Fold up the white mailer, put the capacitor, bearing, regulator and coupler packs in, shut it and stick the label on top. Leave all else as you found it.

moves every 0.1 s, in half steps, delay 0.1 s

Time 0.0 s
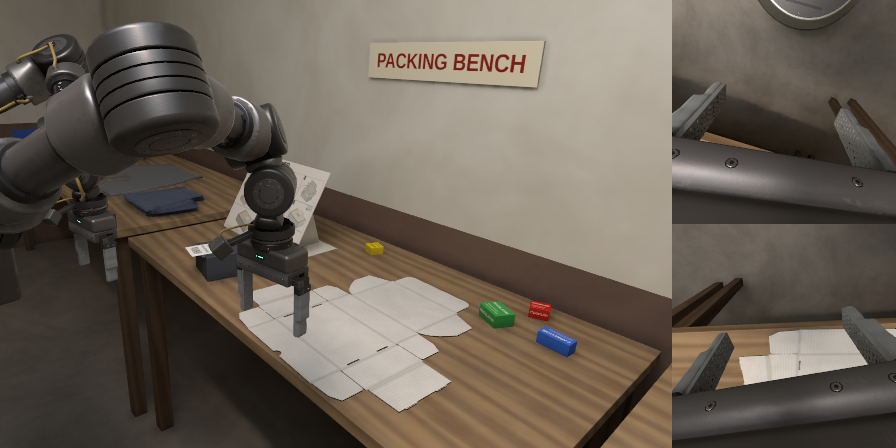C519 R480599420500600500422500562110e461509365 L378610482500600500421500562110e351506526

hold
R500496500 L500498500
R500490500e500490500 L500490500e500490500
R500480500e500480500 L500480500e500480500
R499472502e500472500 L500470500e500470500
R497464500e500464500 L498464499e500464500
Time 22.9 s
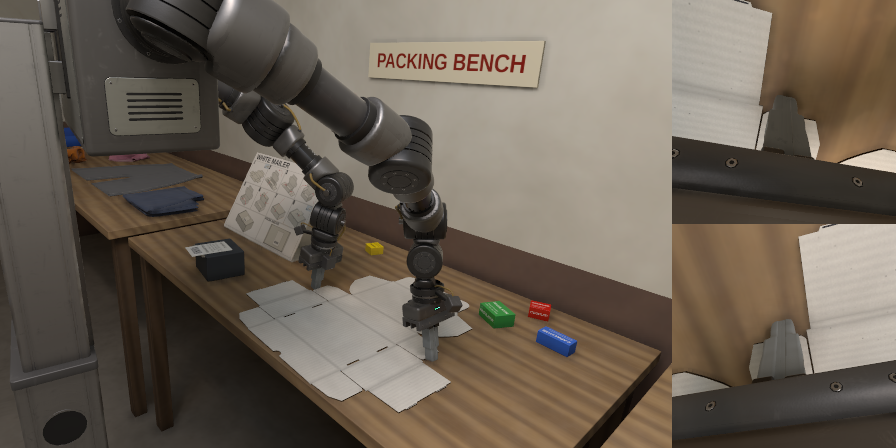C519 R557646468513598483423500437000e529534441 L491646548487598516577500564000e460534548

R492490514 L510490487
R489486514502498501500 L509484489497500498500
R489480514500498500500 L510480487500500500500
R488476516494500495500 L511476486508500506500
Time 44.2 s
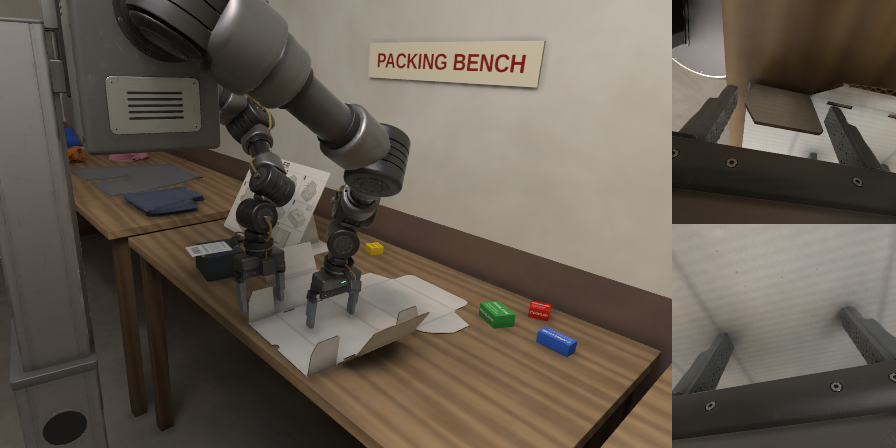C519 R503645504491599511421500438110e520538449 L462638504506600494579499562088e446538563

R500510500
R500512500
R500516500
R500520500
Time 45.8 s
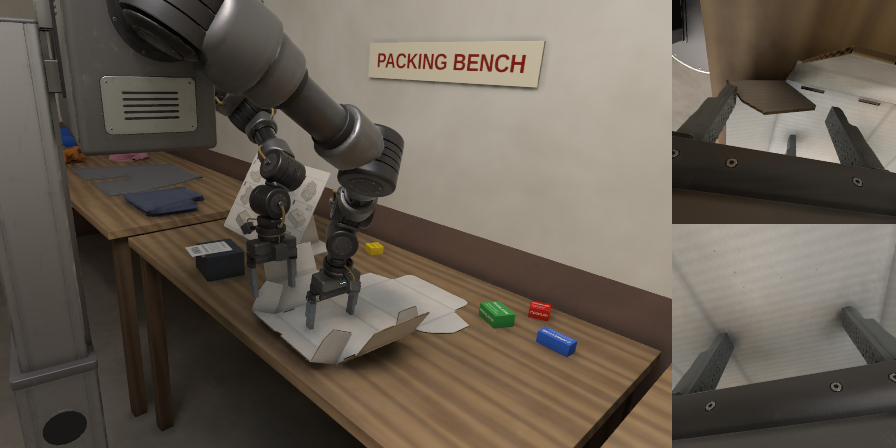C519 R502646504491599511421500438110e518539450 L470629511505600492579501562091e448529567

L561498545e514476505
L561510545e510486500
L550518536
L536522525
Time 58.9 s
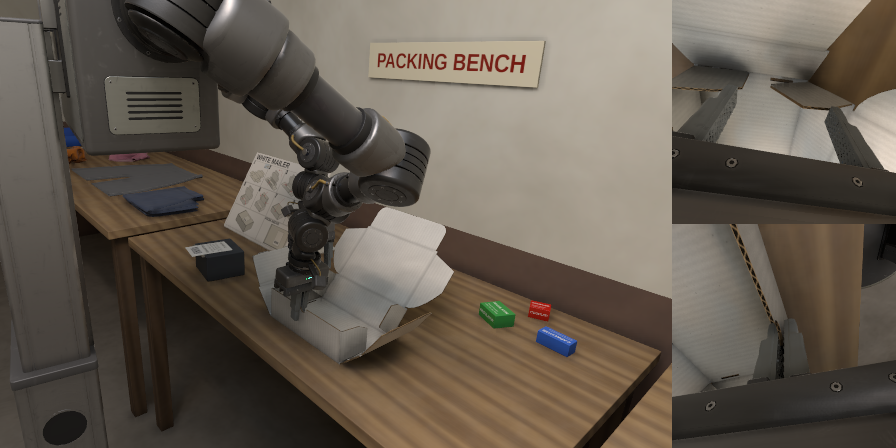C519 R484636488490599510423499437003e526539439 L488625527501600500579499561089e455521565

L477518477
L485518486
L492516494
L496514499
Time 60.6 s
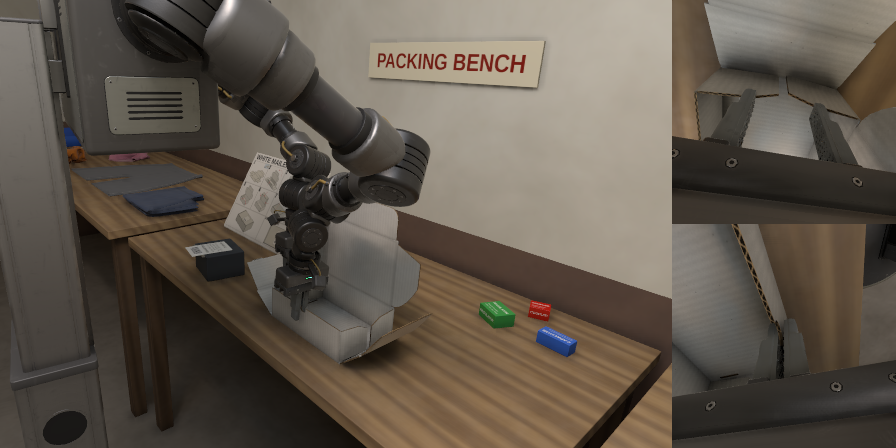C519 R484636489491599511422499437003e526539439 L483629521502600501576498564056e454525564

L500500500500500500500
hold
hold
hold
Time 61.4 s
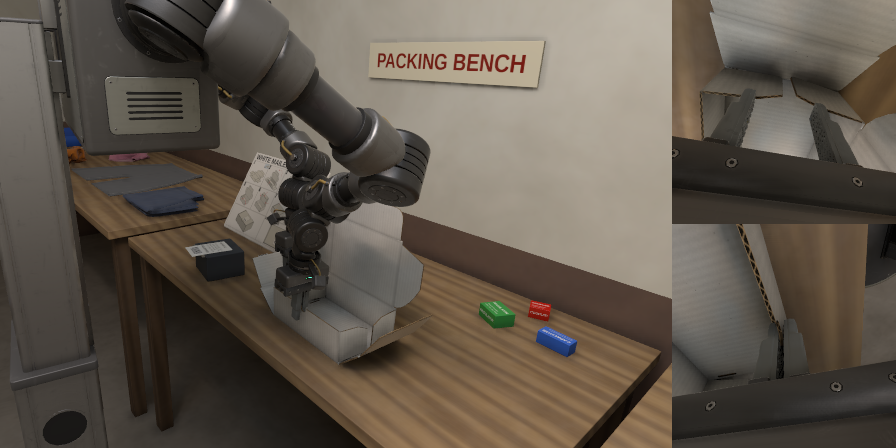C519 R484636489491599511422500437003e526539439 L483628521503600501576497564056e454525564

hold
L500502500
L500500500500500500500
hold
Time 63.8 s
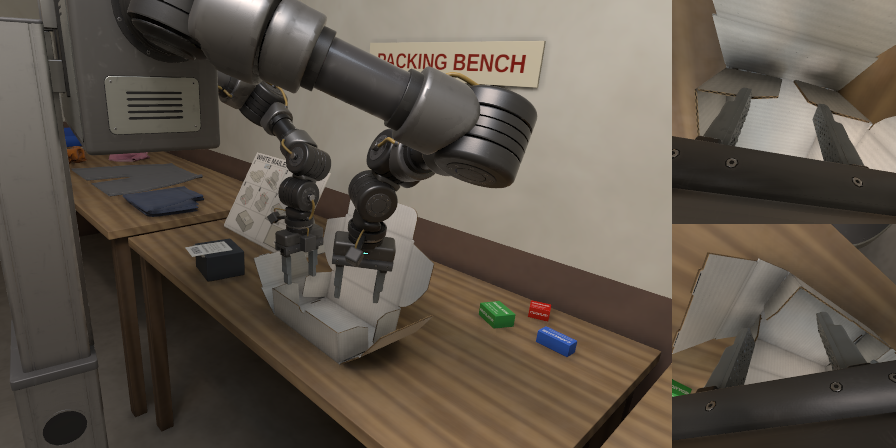C519 R520608457494598517401491513064e548519392 L483628521503600502576497564063e454525564

R614518441498554503500
R610522446499552504500
R598528452499546504500
R573542468500538503500
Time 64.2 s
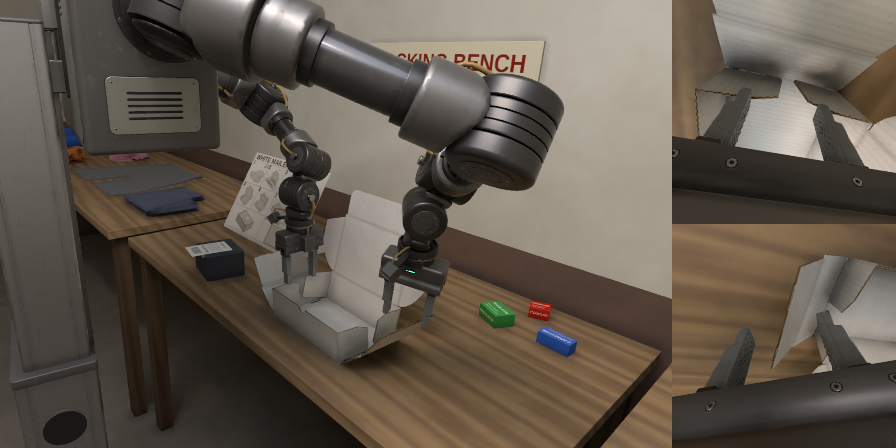C519 R543613446497598518413488548064e547517379 L483628521503600502576497564064e454525564

R539558485500528503500
R510570503502518504500
R491570515504510505500
R476546527506506505500e491530521
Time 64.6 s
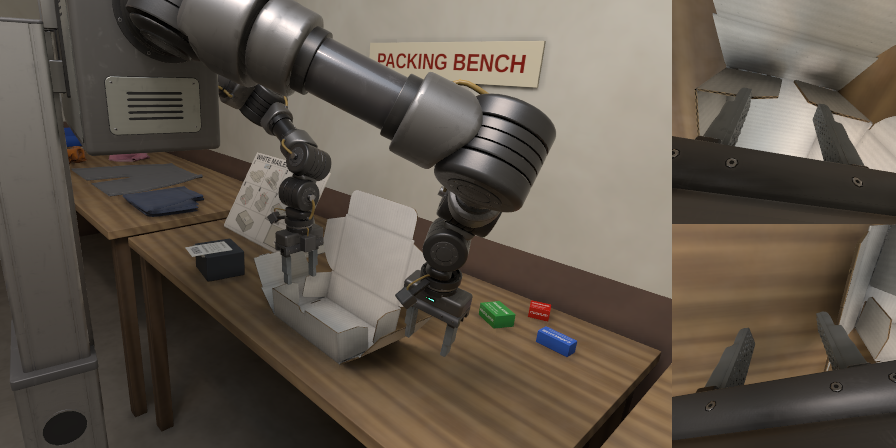C519 R547626445496598519422485560064e544524380 L483628521503600501576497564064e454525564

R470510535509504505500
R460480548512502504500
R452466556514502505500
R443464564515502507500
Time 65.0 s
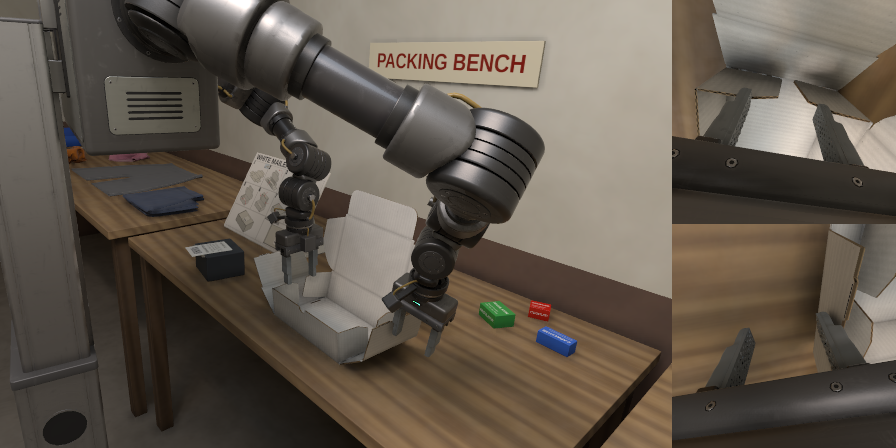C519 R540624454493596527424477560063e544526381 L483628521503600502576497564063e454525564

R440474567515502507500
R440488570516502505500
R442502569515502504500e489528527
R444514563515504504500e486532527
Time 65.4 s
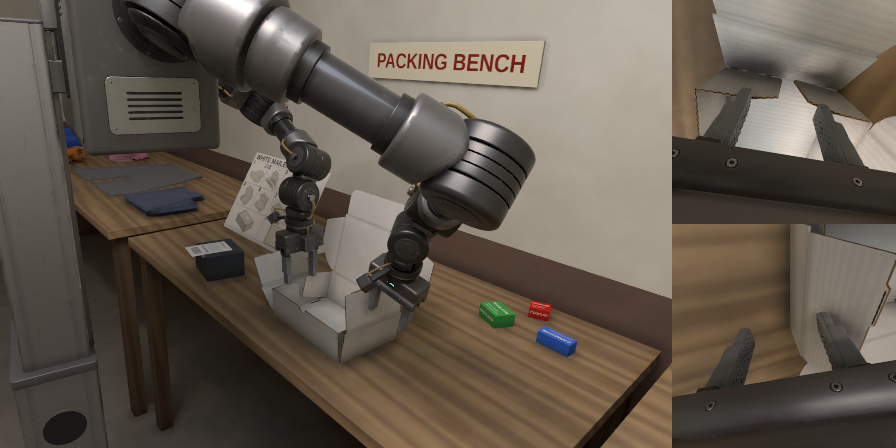C519 R528621467490592537426468559064e542530385 L483628521503600501576497564063e454525564

R450522558515506504500
R458530548513510503500
R467532543510514497500
R482532529501518486500
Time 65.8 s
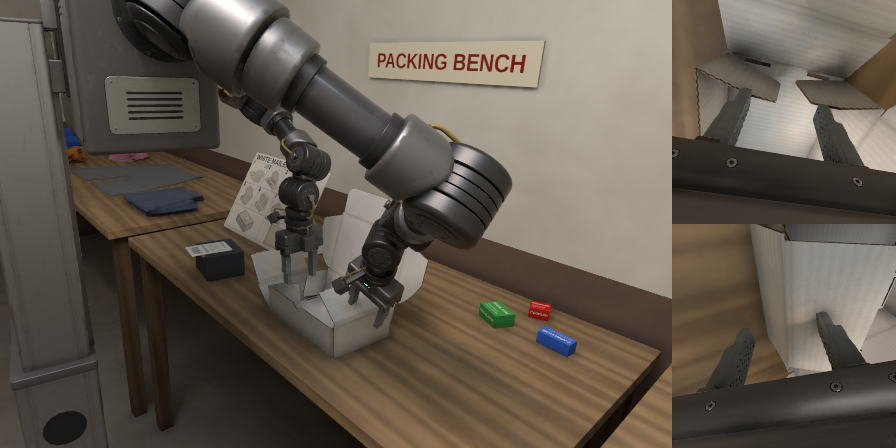C519 R520626476491589545430462560063e539536389 L483628521503600502576497564064e454525564

R491530521491518475500
R496530512483516469500
R499530507479512466500
R502538504475510463500e479530570
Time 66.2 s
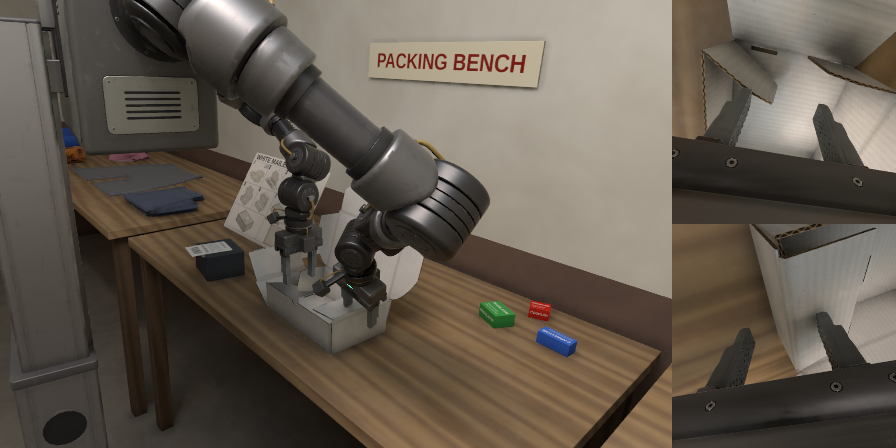C519 R518628480513591540432479570063e534543396 L482628521503600502577497564063e454525564

R506548505474508462500e472534579
R513558503471506460500
R507506508499500502500 L507506508 B500500500
L507506508499500502500
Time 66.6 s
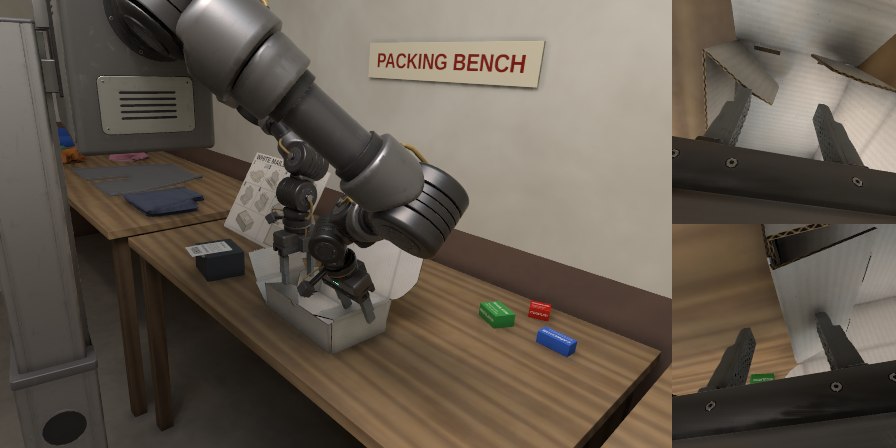C519 R518627480532589533433497574062e532546403 L482627520503600502577496564063e454525564

hold
hold
hold
R499504494
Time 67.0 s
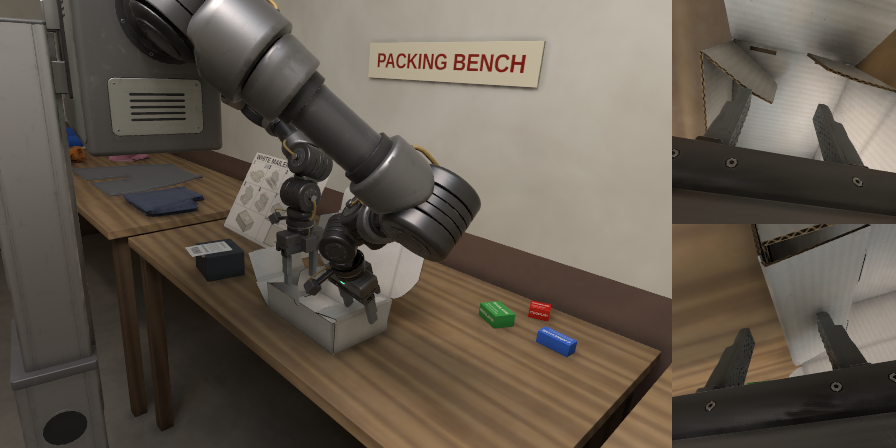C519 R519627481524590536433488573064e533545400 L483628521502600501576498564063e454525564

L502504501
R502506497497500498497
L502504501
hold
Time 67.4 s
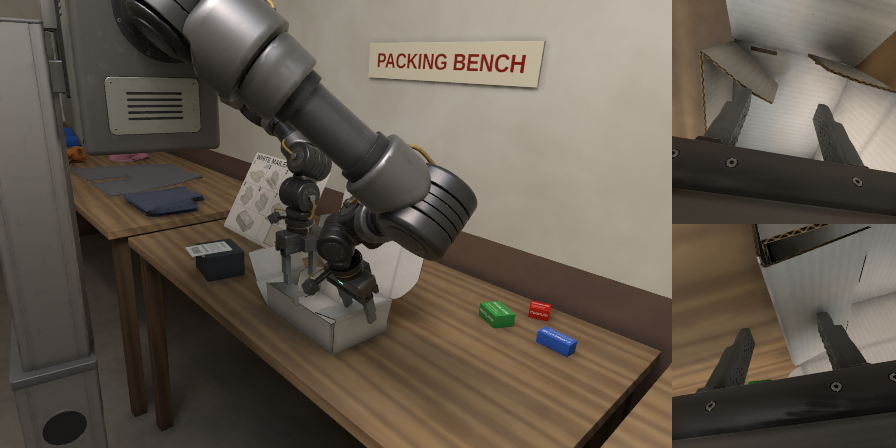C519 R518627481525590536433489573062e533545400 L483628521502600501577498564063e454525564

hold
hold
R505506496497498500500
L500500500500500500525
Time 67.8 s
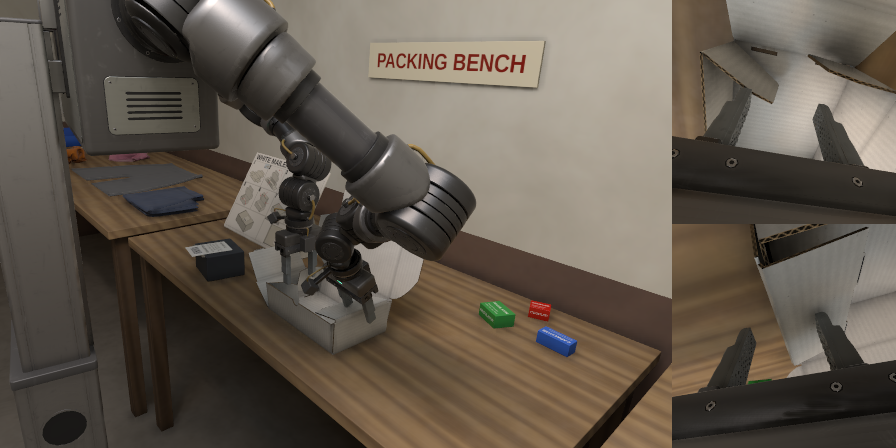C519 R518627481525590536433489573061e533545401 L483628521502600501577498564063e454525564

L499494502500502500500
L497486508
L493478515499502502500
L489478524
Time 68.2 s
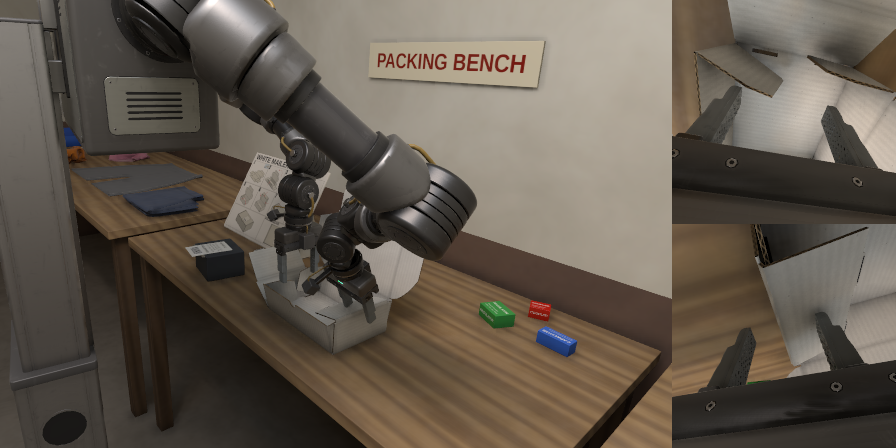C519 R518627481524590536433489573061e533545401 L482626522502600501577498564088e454524565

L483486532499500502500
L482494537500496500500
L485496532
L491498521
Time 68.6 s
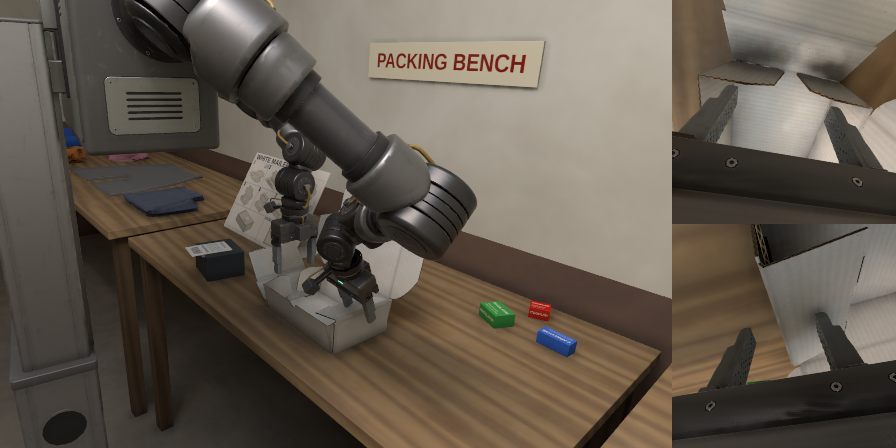C519 R518627481524590536433489573061e533545401 L478623528501600500576499564088e450521571

L495500509
hold
hold
L503510500500498503500
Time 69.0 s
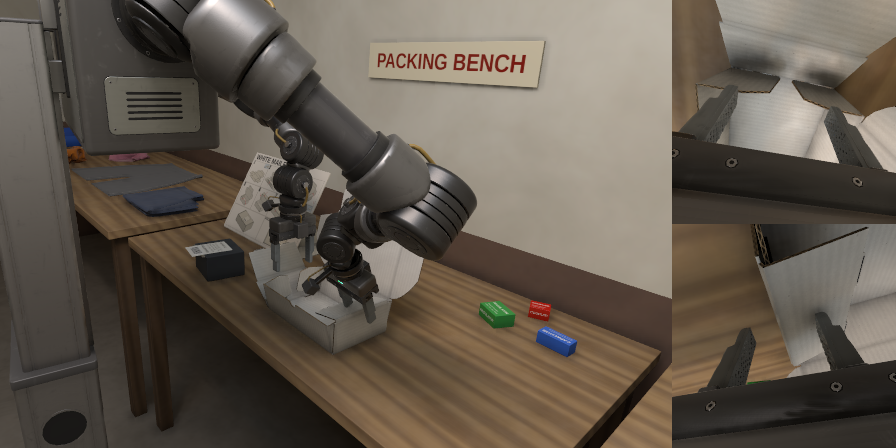C519 R518627481524590536433489573061e533545401 L477623530501600500576499565088e448521573

L506520499
L506522499499498502500
L503520500
L500516500
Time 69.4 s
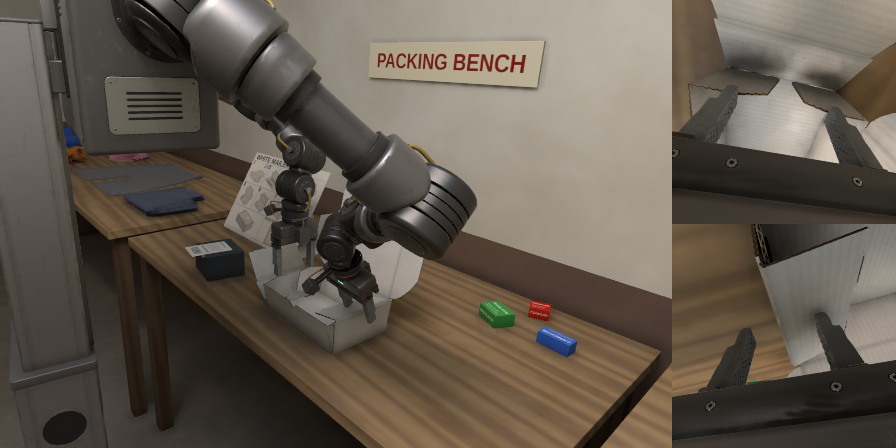C519 R518628481524590536432489573061e533545401 L478627530500600500575500566088e448523571

L500512500
hold
hold
L500516500500500500474
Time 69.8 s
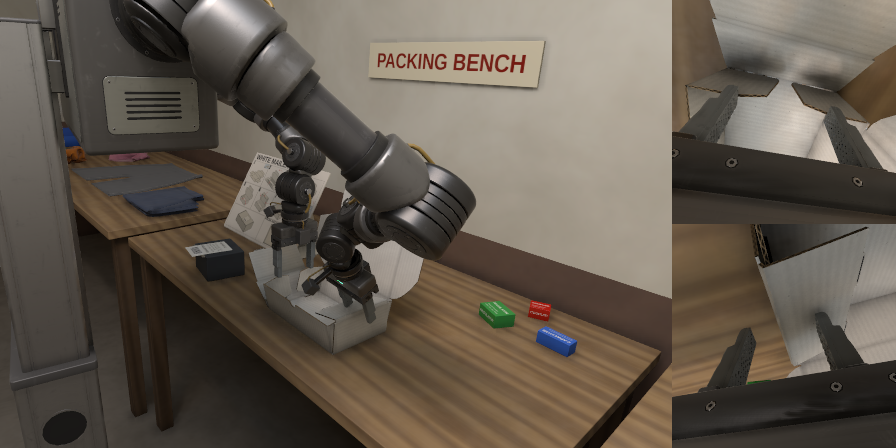C519 R518627481524590536433489573061e533545401 L478627530500600500575500566088e448523571

L500520500
L500526500
L498530499
L498528499
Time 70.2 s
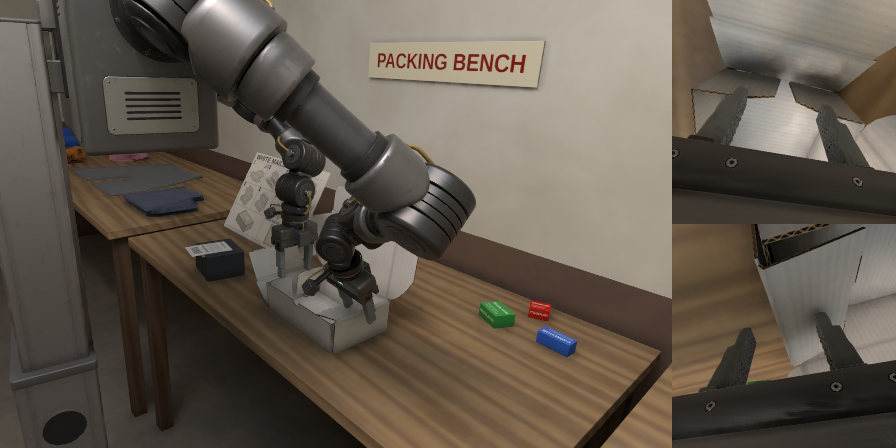C519 R519628481524590535433490573061e533545401 L479628530500600500575500566060e448525570

L498524499e505506491
L497526500e503510490
hold
hold
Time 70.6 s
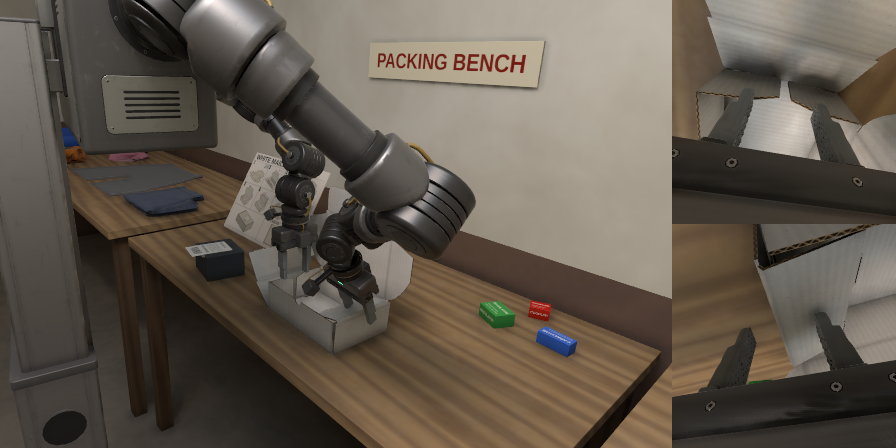C519 R519628481525590535432490573061e533545401 L479629530501600501575499566059e449524570

hold
hold
R501502506
R497502510500500503500
R492502519502500504500
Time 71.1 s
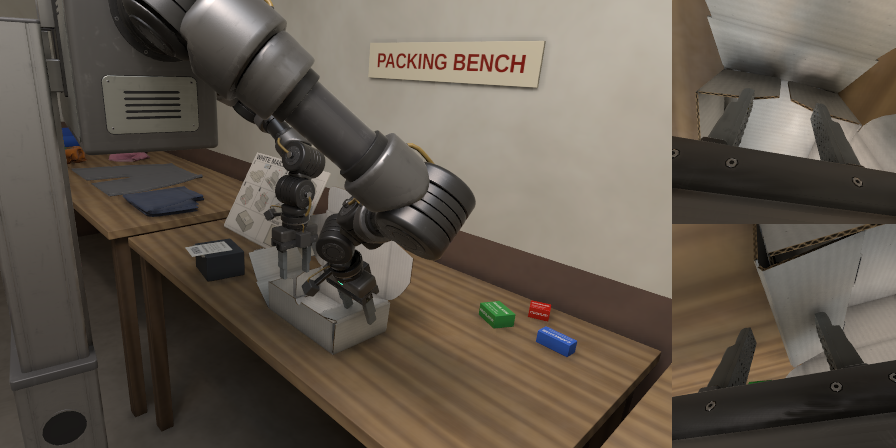C519 R518628481525590535432490573061e533545401 L479629530501600501575499566059e449524570

R490504525502500507500e499502517
R488512529501500508500e497504523
R491520528499500507500
R496526522494502498500
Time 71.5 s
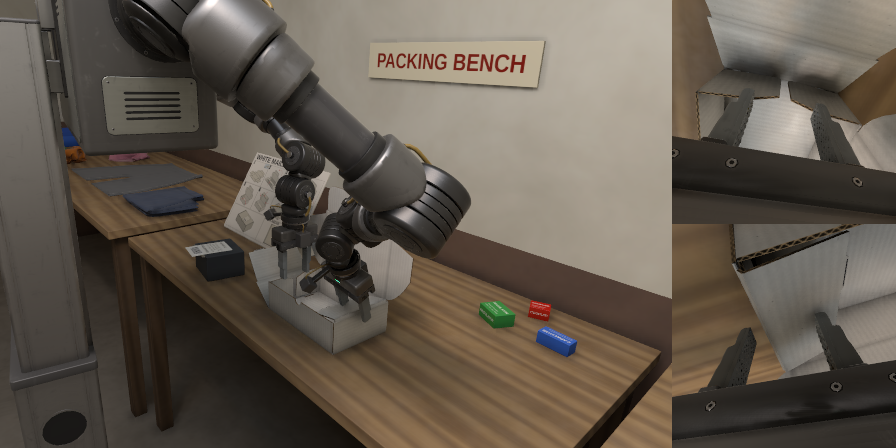C519 R516629485520591536433486573061e532546404 L479629530501600501575499566059e449524570

R501526516487504485500
R505522509484504478500
R508518506484504478500
R510512503489502481500
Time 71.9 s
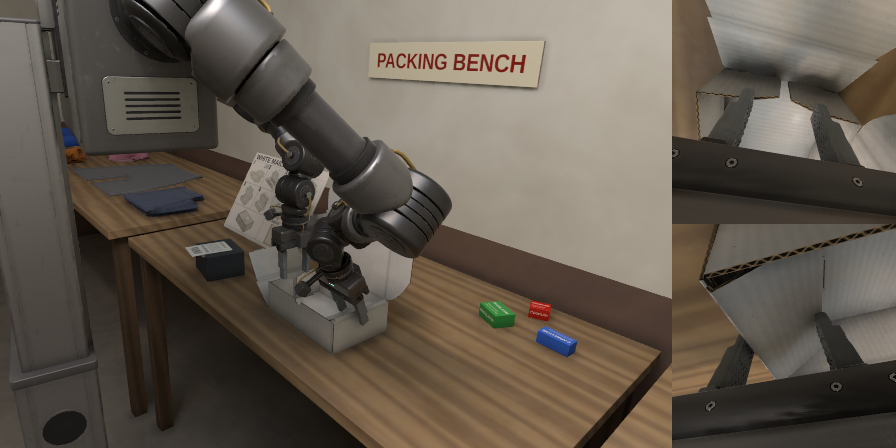C519 R516633488530591529434498575061e528549412 L479629530501600500575499566059e449524570

R508508503494502488500
hold
hold
hold
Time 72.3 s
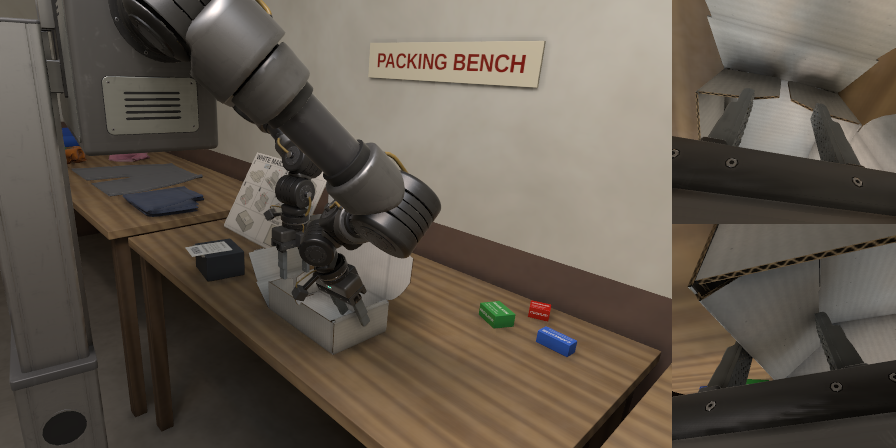C519 R516634488537589525435506576061e526551416 L479629530501600500575499566059e449524570

R504506501497500498500
R507508501493500492500
R513512500490500487500
R518518496486500482500
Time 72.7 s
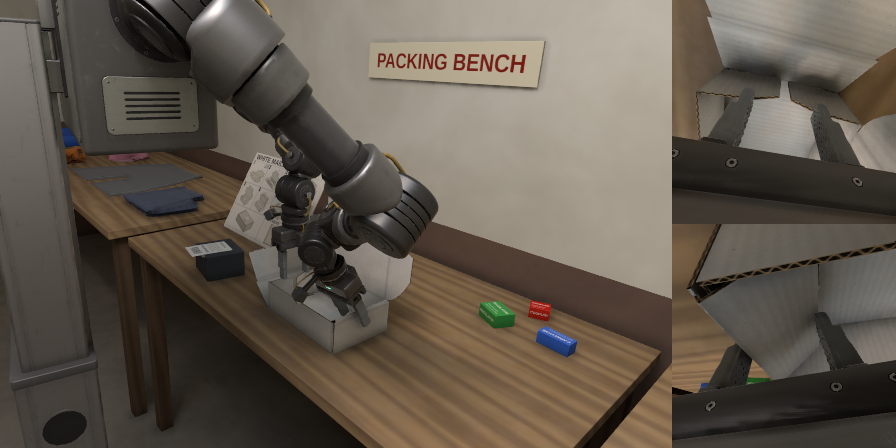C519 R517635487541588522435512575061e524552418 L479629530501600500575499566059e449524570

R523522490488500480500
R525522487488498483500e493500522
R523516487490500490500e496498515
R517510491492500494500
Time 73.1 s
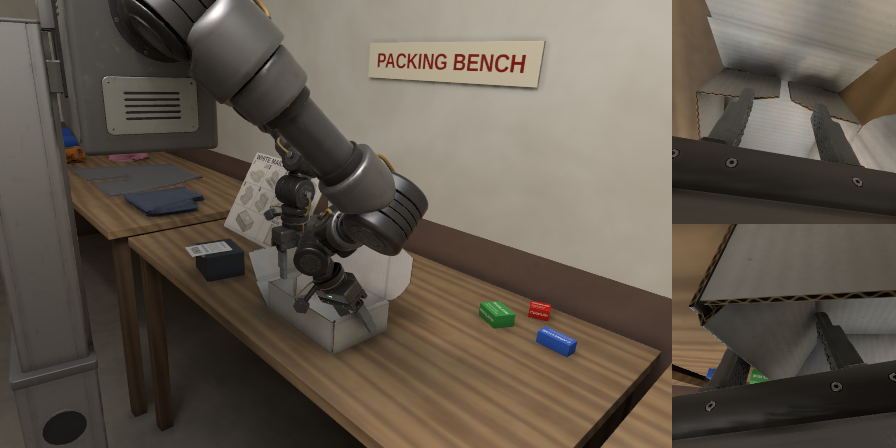C519 R521639485551585516437524573061e522552421 L479629530501600500575499566059e449524570

hold
hold
hold
R502504501500500500460
R503506500500500500460
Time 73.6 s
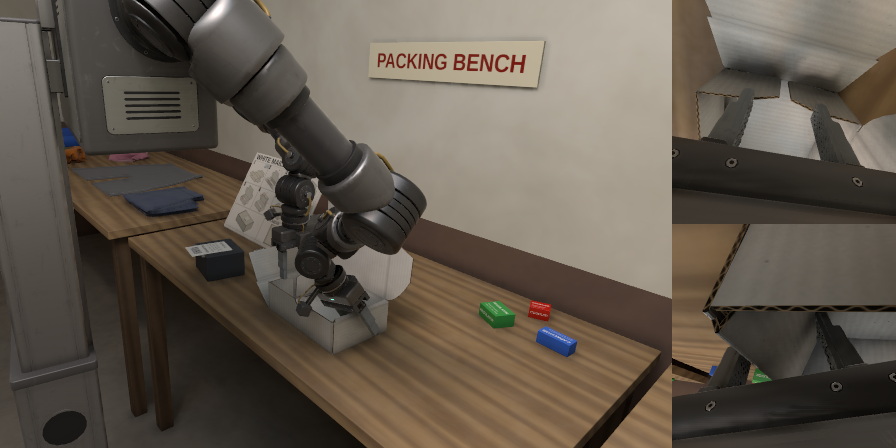C519 R522639484552584514437527573061e522552423 L479629530501600500575499566059e448524570

R506508499500500500460
R510508497500500500470
R512508494
R507508498 L497524500500500503500
